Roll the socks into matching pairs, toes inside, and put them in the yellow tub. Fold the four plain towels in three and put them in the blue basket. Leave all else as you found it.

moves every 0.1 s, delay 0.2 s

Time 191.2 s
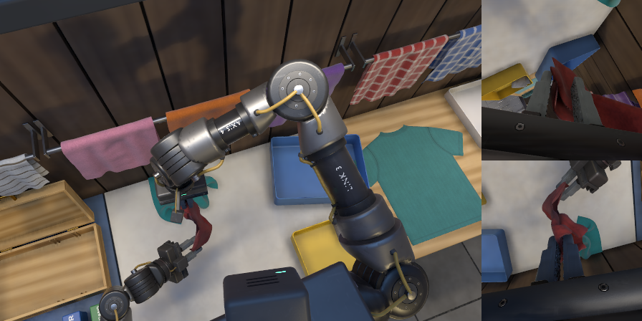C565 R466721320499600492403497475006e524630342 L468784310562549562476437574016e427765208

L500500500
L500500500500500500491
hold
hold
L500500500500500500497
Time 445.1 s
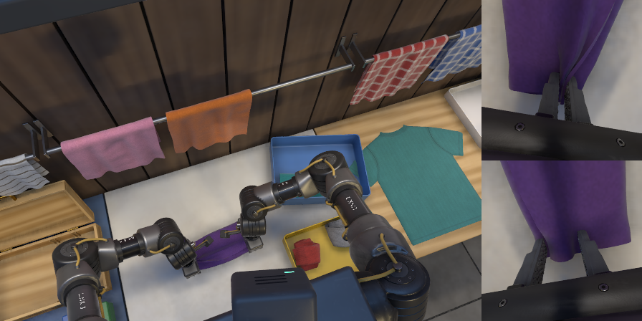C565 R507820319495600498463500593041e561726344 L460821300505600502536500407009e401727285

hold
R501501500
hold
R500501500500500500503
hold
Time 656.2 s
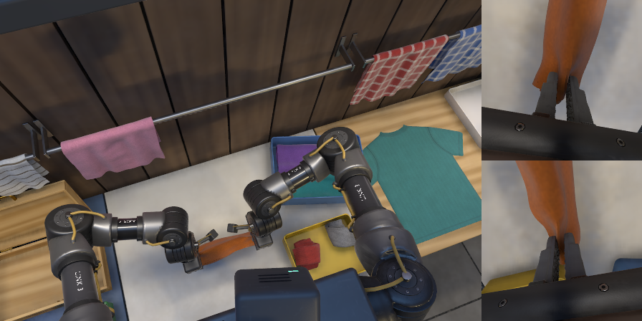C565 R512796317490599502470495595009e564708351 L465795302507599508531505405013e402708300

R500515500499500499500e500507497 L500519500498500501500
R500518500498500499500e500508496 L500524500498500500500
R500521500498500499500 L499527499498500500500
R500520500498500499500 L499526500498500500500
R500517500499500499500 L500522500
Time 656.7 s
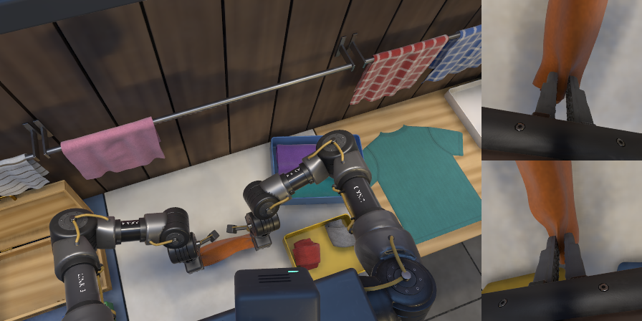C565 R512801317492600501469497595009e564711350 L465803302506600505531503405013e403713298

R501512500499500499500 L500516500499500500500
R500507499 L500509500499500500500
hold
hold
hold
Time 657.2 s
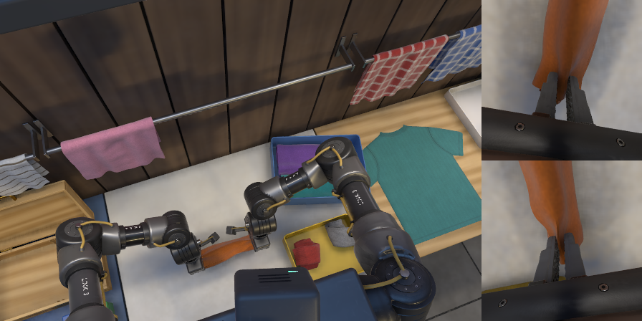C565 R512808317493600498469500595009e564716348 L465812302506600503531501405013e404719295

hold
R500500500500500500514
R500500500500500500513
hold
R500500500
R500500500500500500514 L500501500
R500501500
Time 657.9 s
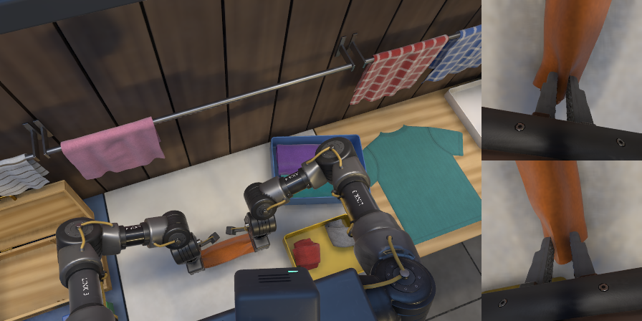C565 R511809317493600498469500595022e564716348 L465812302506600502531500405013e404719295

R500502500500500500520 L500502499
R500503500 L500504499
R500504500500500499506 L500507500
R500506499 L500509500
R500507499 L500511500499500501500
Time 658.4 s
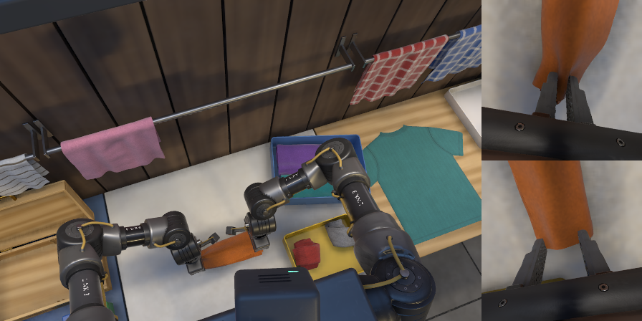C565 R511809317493600498469500595046e564716348 L465814301506600502531500405013e404719295

R500506500 L500511500
R500505500501500499500 L501508500
L500505499
R500501500500500500505
hold
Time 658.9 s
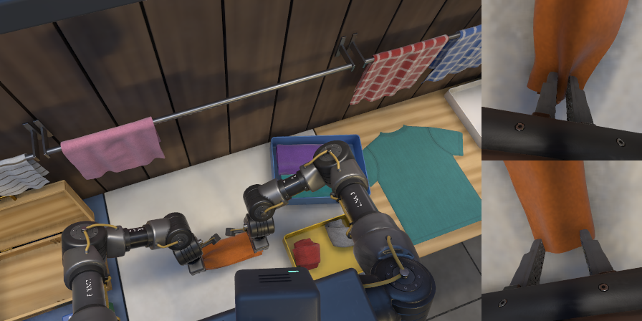C565 R511812317495600499469500595046e563718347 L465818302505600501531500405013e406722294

R500500500 L500500500
R500500500500500500497
hold
hold
R501501495502500500497
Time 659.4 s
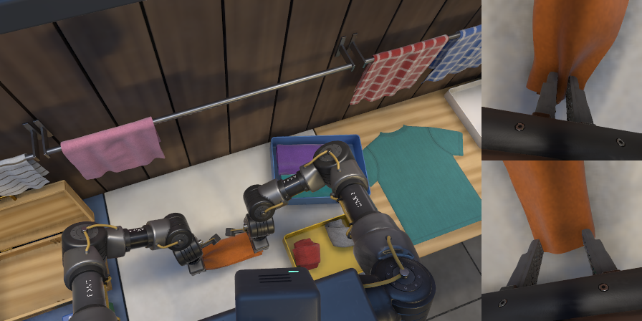C565 R511813317495600498469500595048e563718347 L465819302505600502531500405013e406722294

R503503490504500500493
R505506484507500501500
R505507482508500502497
R505508484508500502500
R504508489506500501500
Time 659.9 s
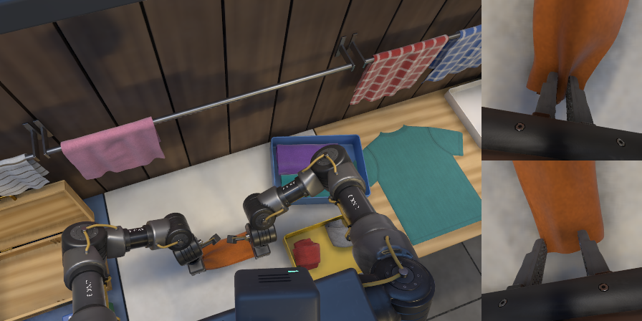C565 R513815312494600507469492595038e562722344 L465819302505600502531500405013e406722294

R502509495504500501500
R501510498503500500500
R500509500
R499507500501500500503
hold
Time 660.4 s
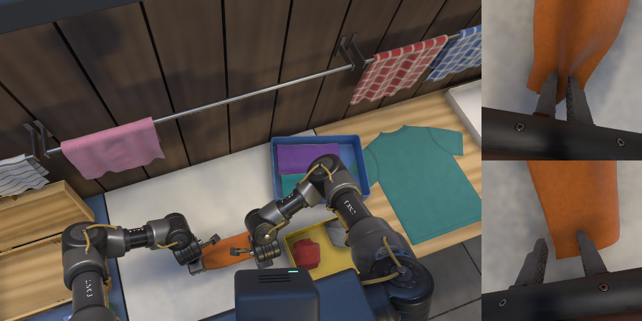C565 R514819309493599514470485594038e561727341 L465819302505600502531500405013e406722294

R500502500500500501492
R500500501
R500500501500500500489
R499500502
R499499504500500500490
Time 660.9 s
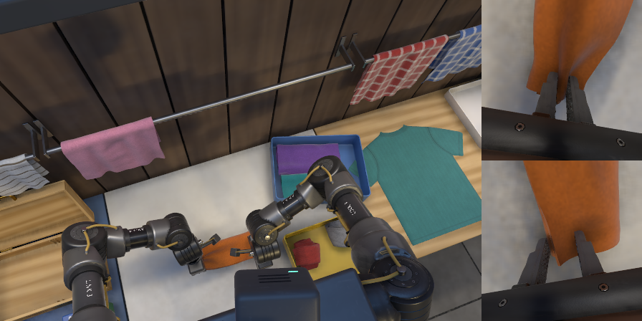C565 R514820309492599514470484594027e561727340 L465819302505600502531500405013e406722294

R499499504e499495503
R499499504499500500496
R498499504
R499499504499500499493
R499499504498500499493
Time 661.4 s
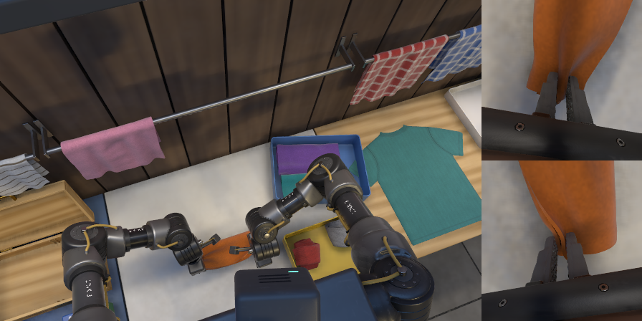C565 R513820311492599513470485594013e561726342 L465819302505600502531500405013e406722294

R499499504
R499499503497500499500
R499499502497500499500
R500499502497500499500
R500499501498500499500
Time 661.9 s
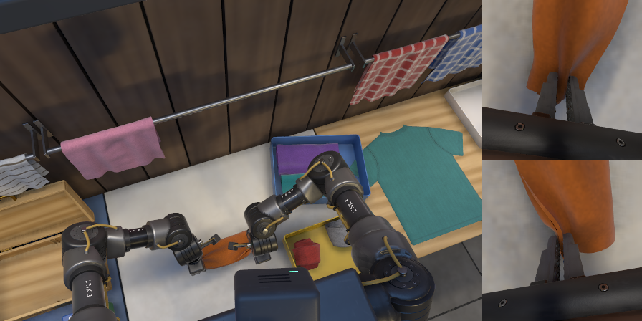C565 R513819312493599510470488595007e561724342 L465819302505600502531500405013e406722294

hold
hold
hold
R501500499495500499503
R501499497490500497506
R501499497487500496500
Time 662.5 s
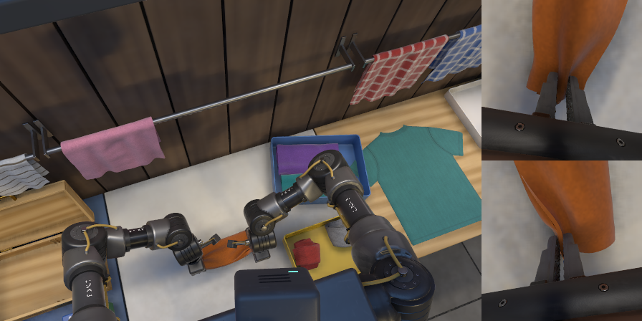C565 R513819313494600507469491595007e561723343 L465819302505600502531500405013e406722294

R501498496487500496500
R501498497488500496500
R500498498489500497500
R500498499492500497500
R500498499494500498505
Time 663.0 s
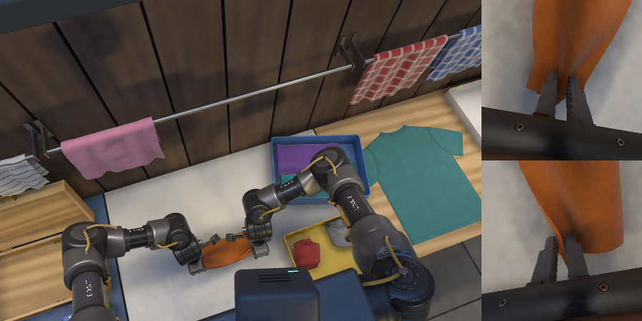C565 R513818311500599488470511595013e562722344 L465819302505600502531500405013e406722294

hold
R500500500
hold
R501500500500500500496
hold
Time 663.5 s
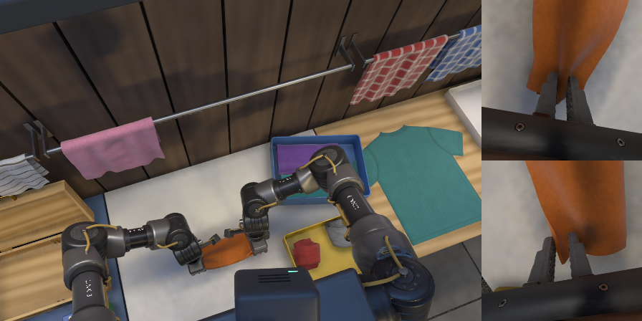C565 R513817311503598479470520593018e561721345 L465819302505600502531500405013e406722294

R500500500
hold
hold
R500500501502500501500 L500501500500500500514
R500501501505500501494 L500501500500500500515
R500502501507500502500
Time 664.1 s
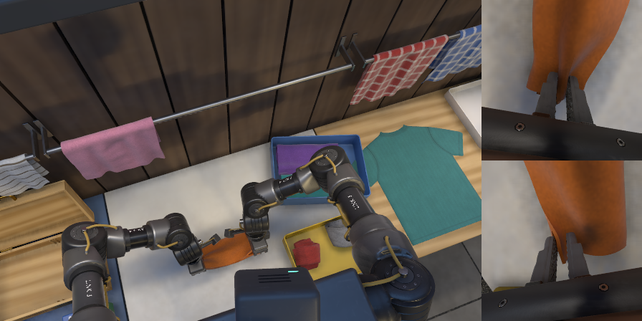C565 R513818311502598480470520593014e562721345 L465819302505600502531500405013e406722294

R499502501507500502493 L500501500500500500514
R499501501507500502500
R499500501506500502495 L500500500500500500509
R500500501504500502500 L500499500
R500501501503500501500 L500498500500500500497
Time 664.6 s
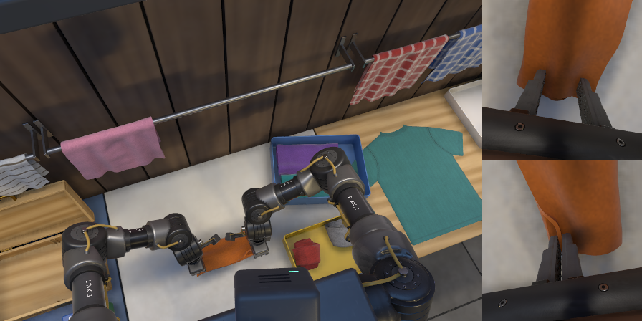C565 R513818312499600492469508595003e562722344 L465819302505600502531500405050e406723294

L501495498501500501500
L501492496503500501497
L502490495504500501500e500495504
L501490495504500501500
hold
